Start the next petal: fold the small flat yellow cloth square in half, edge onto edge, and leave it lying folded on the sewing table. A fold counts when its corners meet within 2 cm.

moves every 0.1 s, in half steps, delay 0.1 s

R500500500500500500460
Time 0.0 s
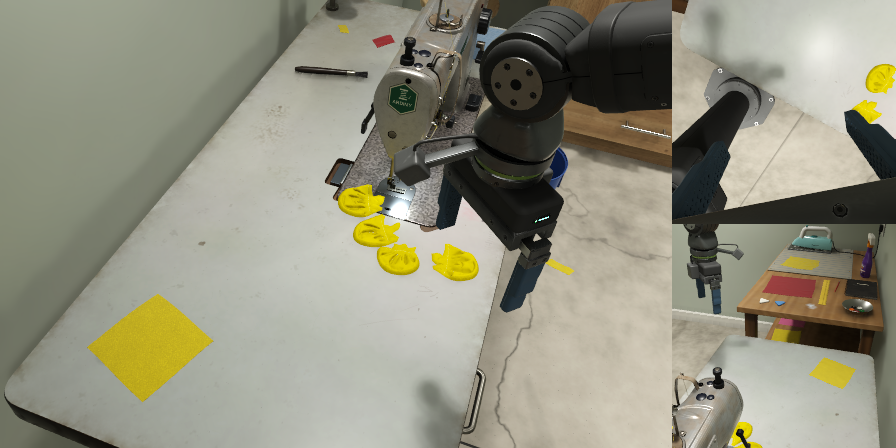C545 R543618353500600500458500591110

R483506499500506500460
R458514499500514500460
R427524501500522500500
R403534500500530500500
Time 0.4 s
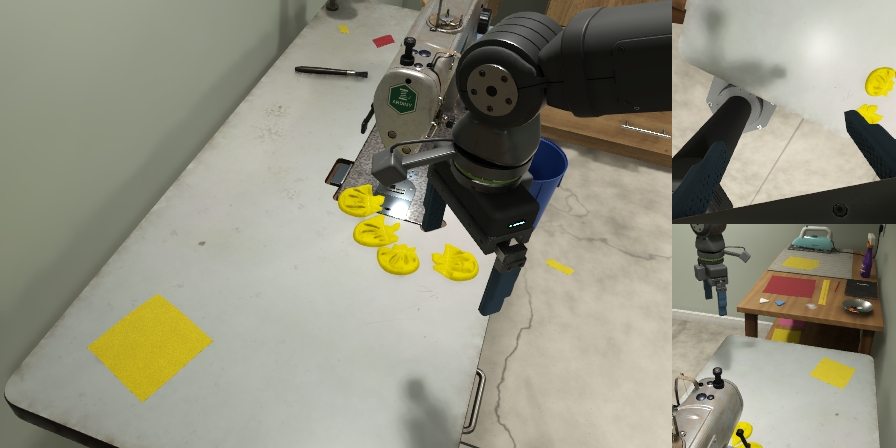C545 R531622353501600500470500595080

R391538500500532500460
R386538499501534502460
R386538499501536502471
R384538500499536503500
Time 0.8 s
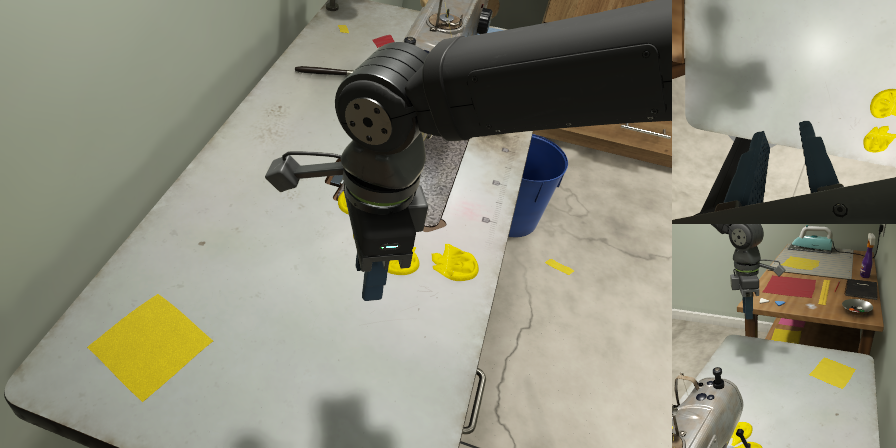C545 R510629353501600500493500600022

R384538500499536503500
R386538499501536502500
R386540499501534502500
R387538501501534502500
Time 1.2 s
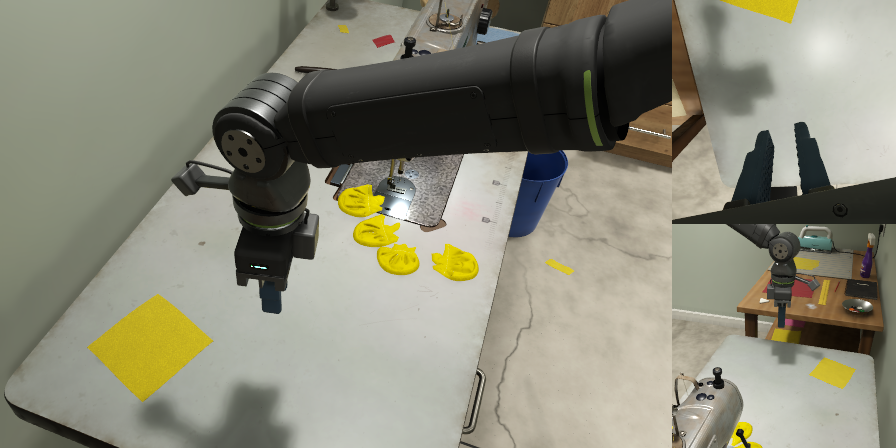C545 R485637354500600500519500598022

R384538500500536500500
R384538500501536502500
R387544501501534502500
R389548500499536503500
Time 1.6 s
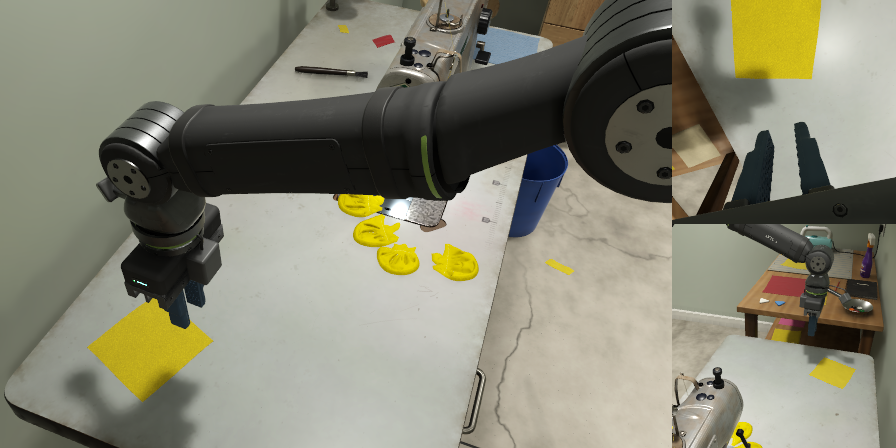C545 R460646354501600500545499589022

R401562501499534503500
R418580501501528502500
R444582502501518502500
R471566501501508502500
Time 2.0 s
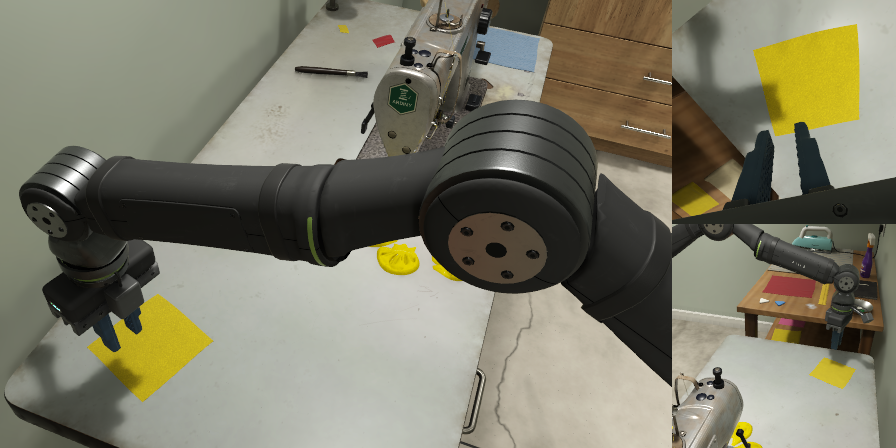C545 R441664354500600500563500578022

R490540501
R498516501
R501502502500500500500
hold
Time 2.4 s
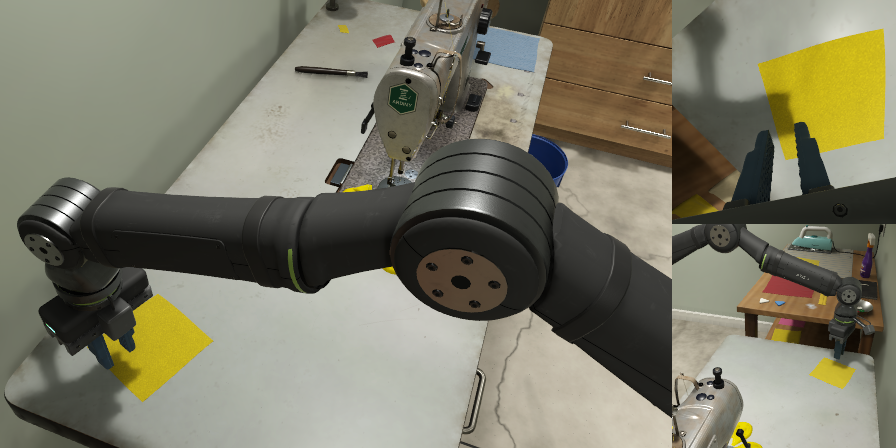C545 R441667354500600500563500578022

R500500500
R498510501
R494526500
R494534500
R496532499
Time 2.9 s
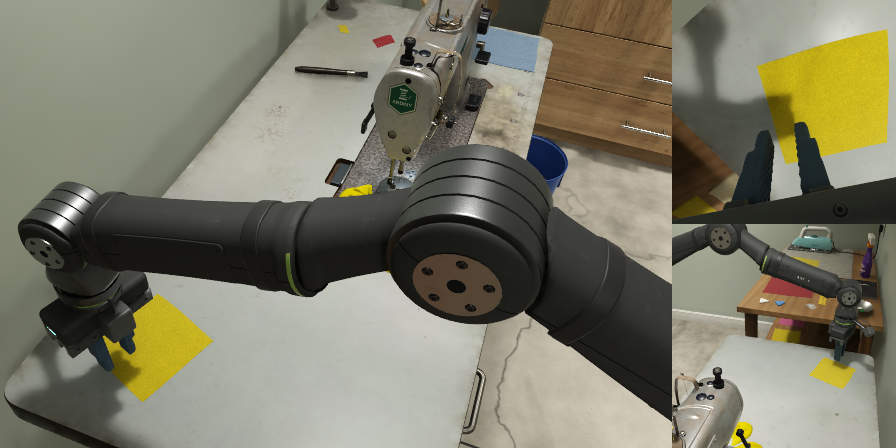C545 R440671354500600500563500578022

R498524501
R498514501
R500508500
R500506500
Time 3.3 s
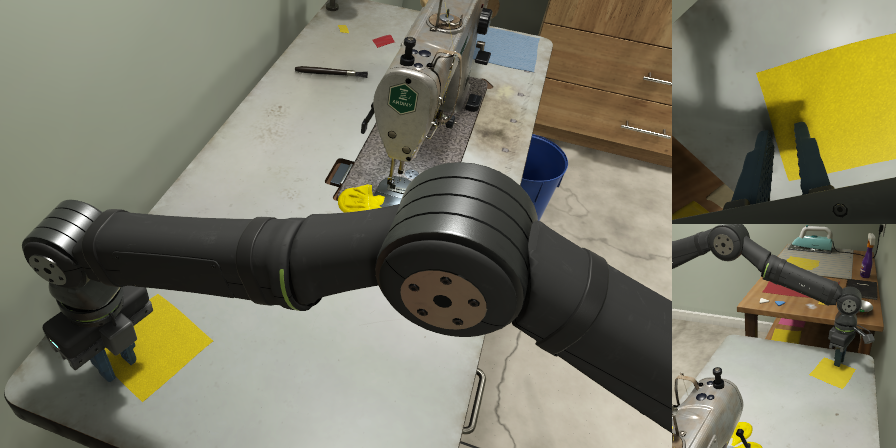C545 R439675354500600500563500578022

R500506500
R500506500
R500508500
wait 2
R500506500498500501478
